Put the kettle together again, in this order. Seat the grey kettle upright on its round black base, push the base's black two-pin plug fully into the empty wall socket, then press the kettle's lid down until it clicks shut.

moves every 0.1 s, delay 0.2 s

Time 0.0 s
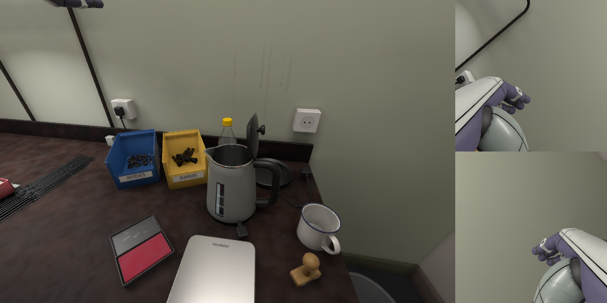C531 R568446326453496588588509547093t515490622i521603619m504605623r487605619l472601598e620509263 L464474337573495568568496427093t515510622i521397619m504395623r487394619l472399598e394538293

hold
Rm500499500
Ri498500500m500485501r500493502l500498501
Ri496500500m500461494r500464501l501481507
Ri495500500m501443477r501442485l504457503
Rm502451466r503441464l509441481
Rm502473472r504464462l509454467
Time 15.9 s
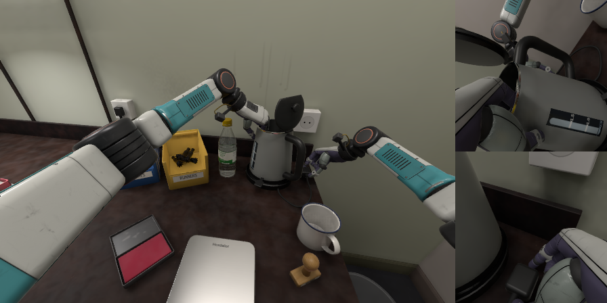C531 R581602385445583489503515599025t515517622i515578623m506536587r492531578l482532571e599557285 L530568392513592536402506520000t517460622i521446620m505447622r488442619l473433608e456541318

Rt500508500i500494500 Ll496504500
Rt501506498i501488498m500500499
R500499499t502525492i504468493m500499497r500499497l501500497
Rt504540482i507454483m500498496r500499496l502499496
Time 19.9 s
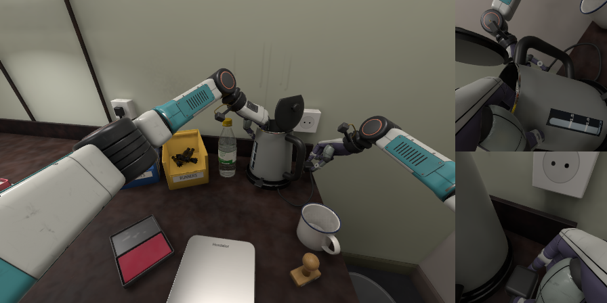C531 R580593382446583489503515599015t514521622i515570623m507533570r492529564l483531556e605556281 L530569391513593535402506520000t516460621i521446620m505447622r488442619l474434608e456541318

R513497500504508497500t506544480i509453480
R520497500506512496500t507546478i510451478e519499483 L500499499
R523496500508514496500t507546477i510450477 L500499499
R525496501508515495500
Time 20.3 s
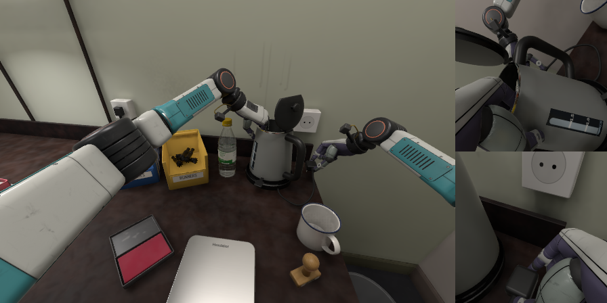C531 R584593382448585497511511599015t514521622i515570623m507533570r492529564l483531556e607556279 L530568391513593535402506520000t516460622i521446620m505447622r488442619l474434608e456541317

R524497502508515495500 L499498500
R523497502508515495500
R524496502508516495500 L499498500
R525496501508516495500 L499497500
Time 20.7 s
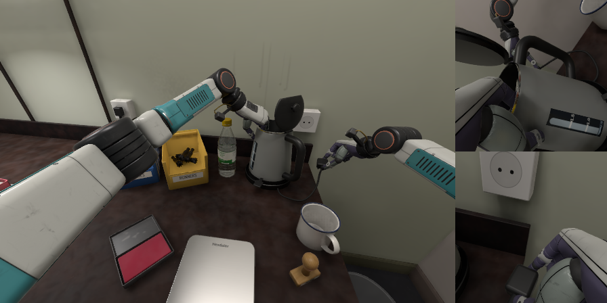C531 R595592384456588519534497594015t515522622i515571623m507533570r492529564l483531556e615556270 L530569391512593535402506520000t517460622i521446620m505447622r488442619l474434608e457540318

R525498501508515496500
R524498501507514496500 L500497500
R524497501507512496500 L501497500
R522497502506510497500
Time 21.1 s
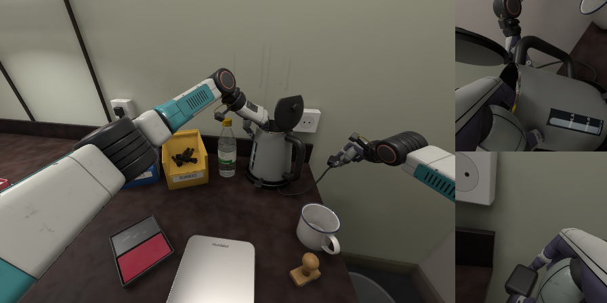C531 R607591385469587538555484582015t516522622i515571623m507533570r492529564l483531556e619557265 L530569391513593535402506520000t517460621i521446620m505446622r488442619l474434608e456540317

R521498502504508497500 L502497499
R521499502502506498500e500499501 L503497499
R520498502502504498500e501496501 L503497499
R520497503502504498500
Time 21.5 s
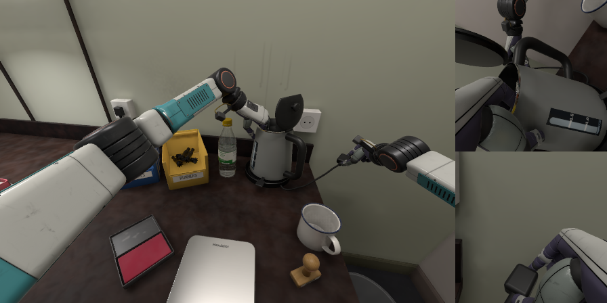C531 R616591387479585548564475572015t517522622i515571623m507533570r492529564l483531556e620559263 L530568392512593535402506519000t517460621i521446621m505447622r488443619l474435607e457540317

R521498502502504499500 L503498499t505457467i500510496m499511494l499502500
R521498502502503499500 L503498499
R521499502501503499500
R520499503501503498500 L502498500t505458468i499510497m503508496
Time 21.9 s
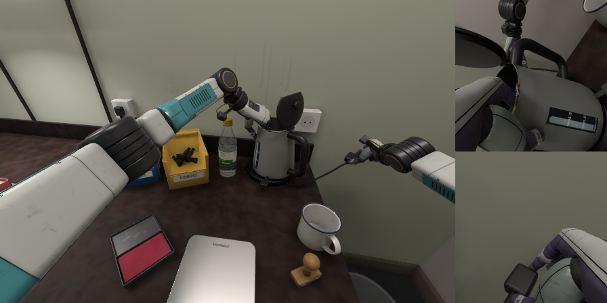C531 R625590388483584552568472568015t518522622i515571623m507533570r492529564l483531556e620558264 L531568392513593535402506519000t517460621i521445621m503447622r488444618l473436607e458540317

R518498502501503498500 L501498500
R514497500501502499500
R506497500 Li499512495m501511494l498502500
hold
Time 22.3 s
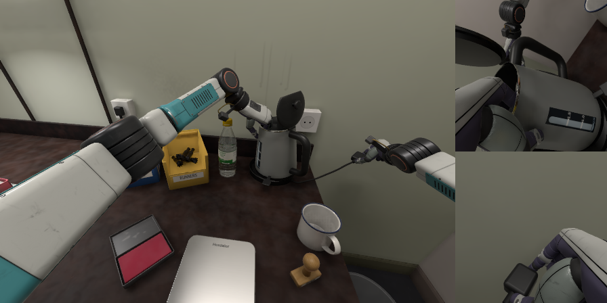C531 R632591390486583554570470565015t519522622i515570623m507533570r492529564l483531556e619559265 L532568392513593535402507520000t516459621i521445621m504446622r488443618l473436608e460540317

hold
hold
Li500511496m503510495l499503500
R501498498
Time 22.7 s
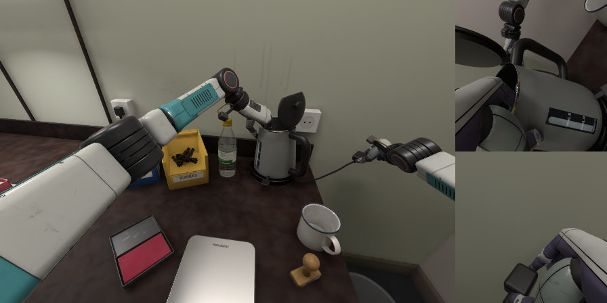C531 R632590390486583554570470564014t519522622i515571623m507533570r492529564l483531556e618558265 L532568392513593535402507520000t516459621i520445621m502446622r488443619l473436608e459540317

hold
Lt505459468i500512496m501512494l499504499
R496496500502498499500 L500497502501501496500
R491494500505495497500t501545478 L501495505501501494500
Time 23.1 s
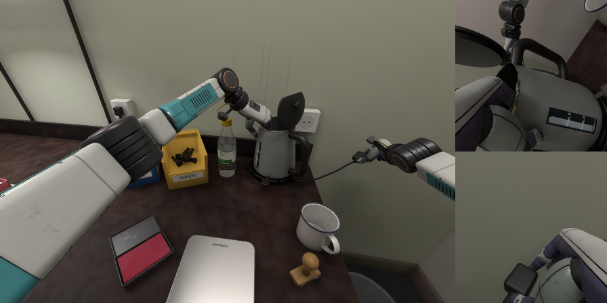C531 R632590390486583554570469564014t519522622i515571623m507533570r492529564l483531556e619559265 L532568392513593536402506520000t516459621i520445621m505446622r488443619l473436608e459540317

R486492499508491495500 L503494508500501494500l499503500
R482490499510488493500 L506494509
R480489499511487493500 L506495506501500498500i500509497m498512494l498505500
R480489498511487493500 L504497502501500500500
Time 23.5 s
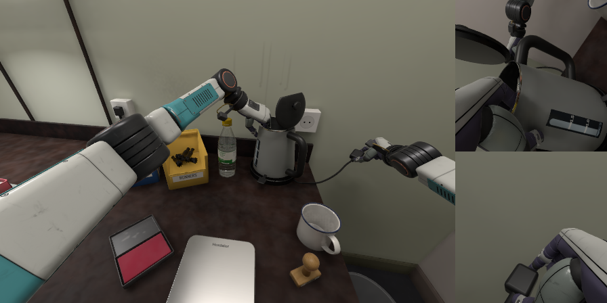C531 R628588390486579560562460568014t517523622i514571623m507533570r492529564l483531556e620560263 L533568395517592535403510520000t515461621i521446621m507447622r488442619l474432608e463539317

R480488498511488493500 L502499500502500501500
R479488500512488493500 L502505500501501504500t504462474i499507497m498511494l500505500
R478490501512488493500 L500506501500500503500t501482492i499503499m499504498r500502499l499502500
R479489501512488493500 L500505500t500501500i500501500m501500500r500499500l500499500
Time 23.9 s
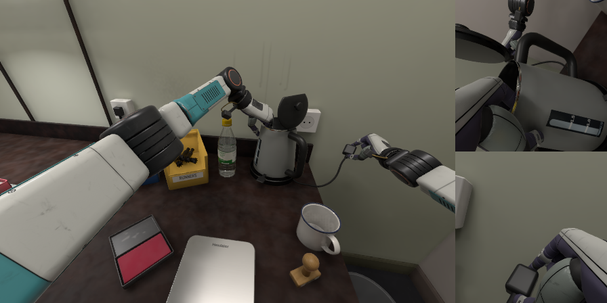C531 R619583390482570569543442569014t515523622i514572623m507533570r492529564l483531556e621563259 L535569397512592537402504521000t515460621i522446621m506446622r488441619l474432608e469535316

R478489502513489492500 L499500501t500501500i501500500
R478489502513490492500 L499492500i501500500m501499500r500499500l501499500
R478488502513490493500 L499480499t500500499i500499500r500499500
R478486503514490493500 L499470498t499500499i499498500m501498499r500497500l502501500
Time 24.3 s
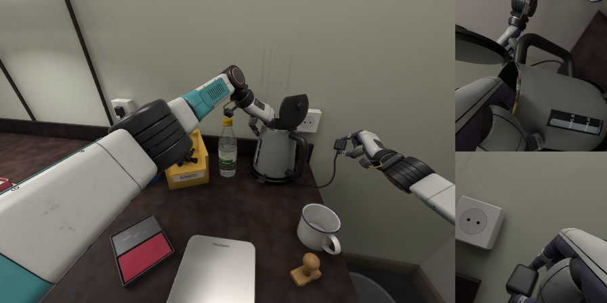C531 R609578392476558578523425562014t514523622i515572623m507533570r492529564l483531556e619568258 L535568397509593536402502520004t516464622i522445621m506446623r488440619l474431608e474532315

R477488504514491493500 L499465498t499505499i499494501m500494499r500494500l499493500
R476488505514492492500 L498463498t499502500i499496501m499495500l499498500e520468491
R474487506514493491500 L497467498499498499500t500503501i500496501m498494501r500496500l500498500e508476495
R475487507514493491500 L497475499498494497500t500501501m498498501r500499500l499500500e495491500
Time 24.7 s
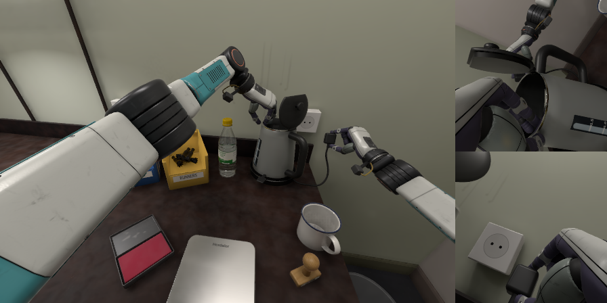C531 R599572394470544585505412548014t514523622i515572623m507533570r492529564l483531556e614574261 L535555396511592537402503521010t515466621i521440622m507441622r488436619l474428608e476525315

R474487508514494491500 L494484504496490495500r500501500l499500500
R475486507515494492500 L495490504495487493500r500502500l499502500
R480488506513495493500 L495493503494486493500m499500500r500503500
R484491505509497494500 L494494504494486492500l500503500
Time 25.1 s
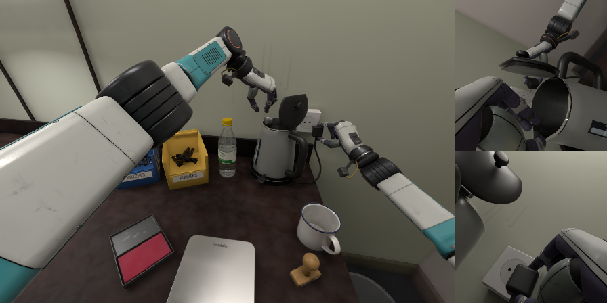C531 R587566397467530589488405527014t514523622i515572623m507533570r492529564l483531556e606576268 L533545397512593534401509509015t515467622i521438623m505438623r488434619l473428608e475520314

R492494502505498497500 L496493504495486492500r500502500
R497497500 L495494504495487493500l500503500
L495494504494487493500l500503500
L495493503494486492500l500503500
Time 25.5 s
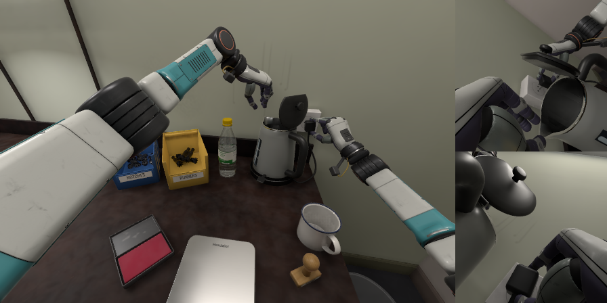C531 R582563399464522591480403515014t514523622i515572623m507533570r492529564l483531556e601576273 L531542399516595528403520487015t515467622i521438623m504438623r488437619l473431608e465525317

L495493504495486492500l500503500
L493495505495486493500
R500499500 L494493504494486493500
L495493504494486493500e487499499
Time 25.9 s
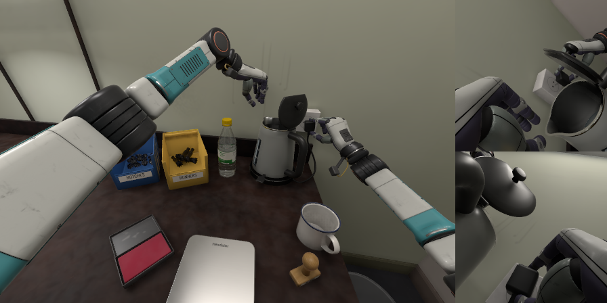C531 R581563399464522591480403515014t514523622i515572623m507533570r492529564l483531556e601576274 L529540400521595524411529465015t515467622i521438623m504438623r488437619l472435608e459528317

L496495503496488494500
L497496502497492495500
L498497501498496497500
L501498499
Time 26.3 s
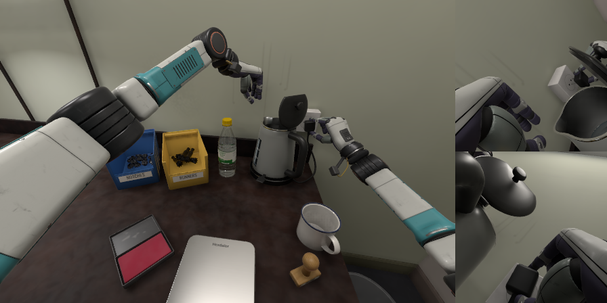C531 R582563399464522591481403515014t514523622i515572623m507533570r492529564l483531556e601576274 L527538402526594521423534446015t515467622i521438623m504438623r488437619l472436608e453528318

hold
L500499499
hold
hold
hold
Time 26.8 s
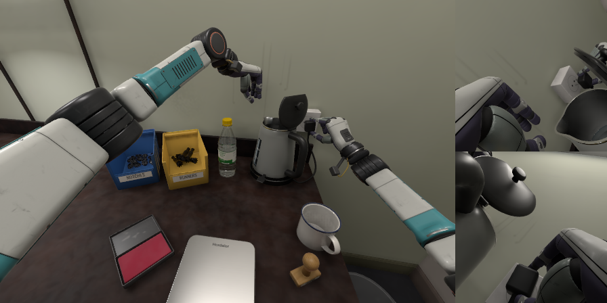C531 R582563399464522591481403515014t514523622i515572623m507533570r492529564l483531556e601576273 L527537402527594520425534444015t515467622i521438623m504438623r488437619l472436608e452529318

L499499500
hold
hold
R500499500 L500500499
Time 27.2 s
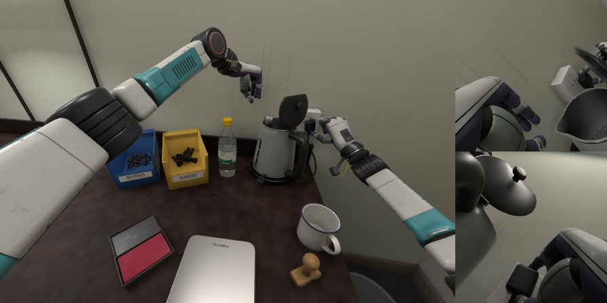C531 R582563399464522591481403515014t514523622i515572623m507533570r492529564l483531556e601576273 L527537402527594520425534444015t515467622i521438623m504438623r488437619l472436608e452529318

R501499500 L501500499
R501499499
hold
R499500500501502502500 L500499500
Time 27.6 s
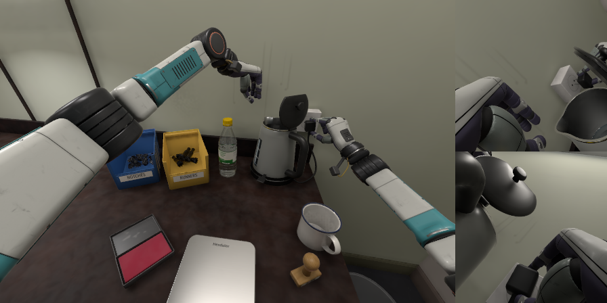C531 R582563399464522591481403516014t514523622i515572623m507533570r492529564l483531556e601576273 L527537402528594520424534444015t515467622i521438623m504438623r488437619l472436608e452529318

R499500500502503505500
R499500500502503507500
R498500501502504507500 L499499499500499500500
R498501501502504506500
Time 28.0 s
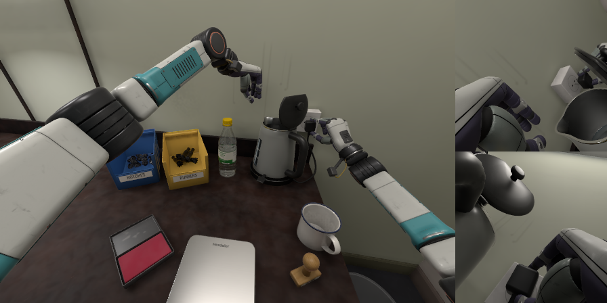C531 R582563399466519592486402514014t514523622i515572623m507533570r492529564l483531556e600578273 L527537402528594520424534444015t515467622i521438623m504438623r488437619l472436608e452529318

R499500502502502504500
R501500504501501502500
R501498505
R500498504
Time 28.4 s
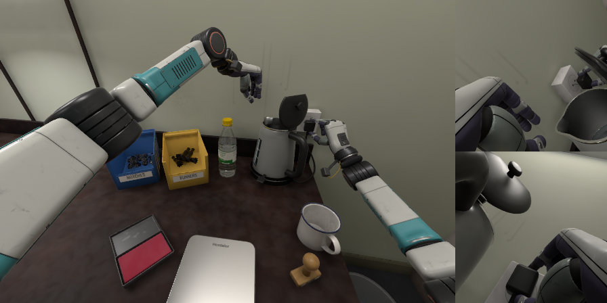C531 R582564400469514594494401513014t514523622i515572623m507533570r492529564l483531556e595582273 L527537402527594521425534443015t515467622i521438623m504438623r488437619l472436608e452529318

R501499504
R502498504 L500499499
R501498505
R500499506 L499500500
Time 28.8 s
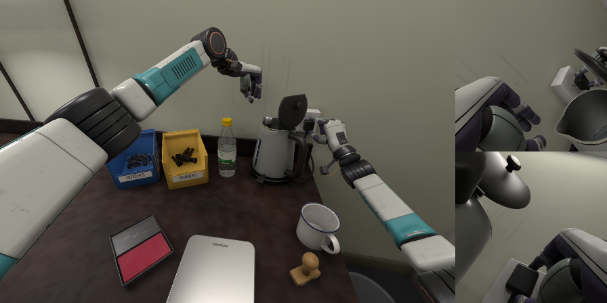C531 R582564403469514594494401513014t514523622i515572623m507533570r492529564l483531556e594581276 L527537402527594521425534443015t515467622i521438623m504438623r488437619l472436608e452529318

R500499506
R500499506
R501499506
R501499507
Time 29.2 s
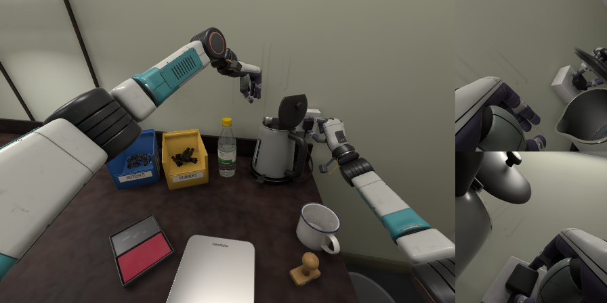C531 R582564405468514594494401513014t515523622i515571623m507533570r492529564l483531556e593579278 L527537402527594521425534443015t515467622i521438623m504438623r488437619l472436608e452529318

R499500500
R499499498
L500500500
hold
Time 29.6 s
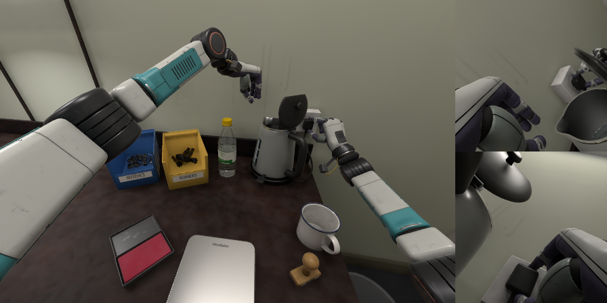C531 R582564405468514594494401513014t515523622i515572623m507533570r492529564l483531556e592578279 L527537402527594520425534443015t515467622i521438623m504438623r488437619l472436608e452529318

R500499500 L500499499
hold
Rt506545477i510447476
R501498502t507546476i511446475 L501499499
R502498505i511446474
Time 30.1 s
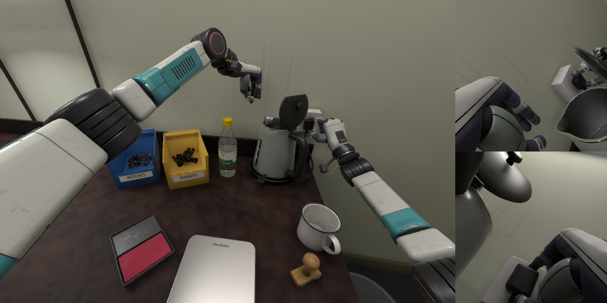C531 R583564404469514594494401513014t514523622i515572623m507533570r492529564l483531556e592578278 L527537402527594521425534443015t515467622i521438623m504438623r488437619l472436608e452529318

R502499507
R501499508 L500500501
R501499510
R501499511
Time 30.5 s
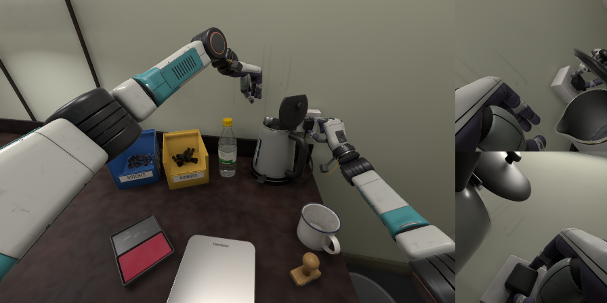C531 R583564405468514594494401513014t516523622i515571623m507533570r492529564l483531556e592577280 L527537402527594521425534444015t515467622i521438623m504438623r488437619l472436608e452529318

R501499508 L499500500
hold
L499502503
hold
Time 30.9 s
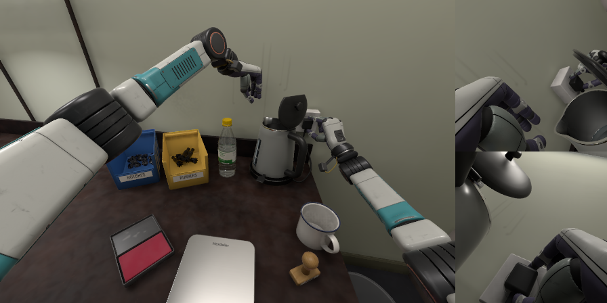C531 R583564407468514594493401512014t517523622i516571623m507533570r492529564l483531556e591575282 L527537402527594521425534443015t515467622i521438623m504438623r488437619l472436608e452529318

hold
R500499504t504546476i509448475r500500499
R499499501t502536485i506459485m500500503r500500503l501499504
R500499501t500515496i502484497m500501510r500499506l500500510
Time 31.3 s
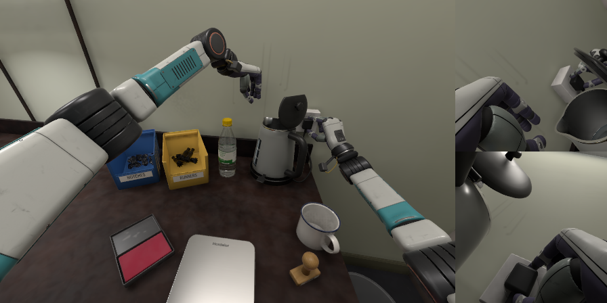C531 R583564407468514594493401513014t517523622i516571623m507533570r492529564l483531556e591575282 L527537403527594521425534443015t515467622i521438623m504438623r488437619l472436608e452529318

R500499501t499497500i499504500m500501513r500501508l500501512
Rt499496500i499506500m500503512
Rt499496500i499507499r500501503 L499500500
R499500501t499496501i500504500r499501503 L499499500
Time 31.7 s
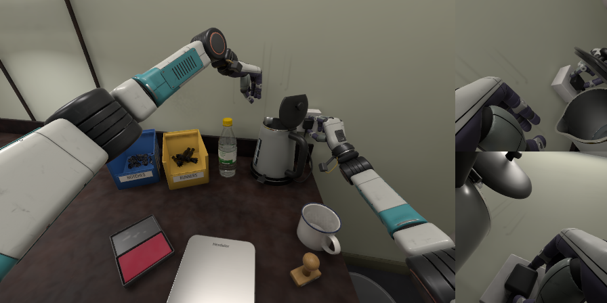C531 R583564406469514594494401513017t516521622i515573623m507533581r492529573l482531566e591577280 L527537402527594521425534443015t515467622i521438623m504438623r488437619l472436608e452529318

R499500501t498496501i500501500m499501502r499501503l500501502
Rt498496501i500499500l500501502
Rr500501501l500501502
L500500500
